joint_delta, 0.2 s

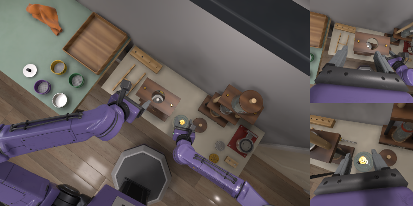R joints 100 28 59 116 18 67 78, 523 -29 905, 66 19 -73, 27 -96 0, 59. L joints 162 50 41 123 85 70 33, 496 194 1168, 55 -8 -83, -14 -99 0, 78. Torso joints 767. Base. Camera 428 89 1794, 13 6 -99, 45 -89 0

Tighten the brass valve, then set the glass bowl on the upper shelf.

R500499500499501500500517 B500500500
